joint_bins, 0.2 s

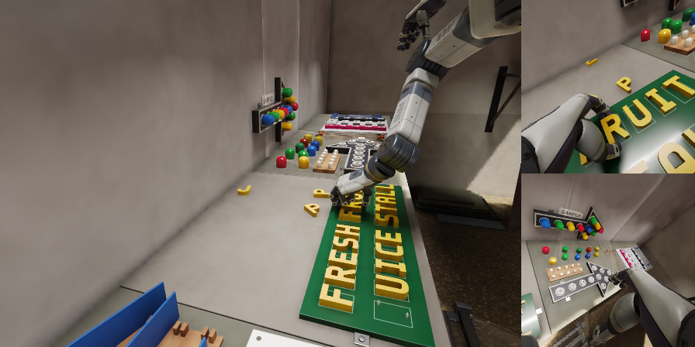R joints 99 10 -76 100 -116 102 -96, 516 58 461, 0 0 -100, 100 0 0, 96, tips 15 -12 123, 21 106 124, 4 106 125, -13 107 122, -28 104 102. L joints 72 -20 147 122 9 -71 -95, 333 349 30, 21 -19 -96, -65 -76 1, 51, tips 15 -14 124, 24 -81 125, 7 -79 125, -10 -42 56, -22 -42 51. Torso joints 883. Base. Camera -345 784 413, 91 -22 -34, -25 -97 -3

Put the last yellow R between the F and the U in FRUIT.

128 127 128 127 128 128 128 255 128 128 128 128 128 128 128 128 128 128 128 128 128 128 128 126 129 128 124 129 129 128 95 128 128 128 128 128 128 128 128 128 128 128 128 128 128 128 128 128 128 128
